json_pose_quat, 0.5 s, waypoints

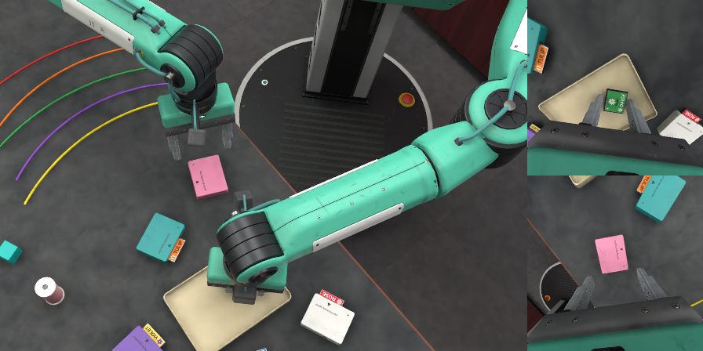R 433 -294 56, 14 6 -99, 38 -93 0, 76. L 653 -192 17, 0 0 -100, -2 100 0, 41. Camera 887 -191 949, -42 1 -91, -11 99 6
{"right": {"position": [0.433, -0.294, 0.056], "rotation": [0.017, -0.979, -0.191, -0.075], "gripper": 0.076}, "left": {"position": [0.653, -0.192, 0.017], "rotation": [0.001, 0.010, -1.000, 0.002], "gripper": 0.041}}

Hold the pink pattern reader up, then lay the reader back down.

{"left": {"position": [0.652, -0.193, 0.025], "rotation": [0.005, 0.015, -1.000, -0.003], "gripper": 0.045}}
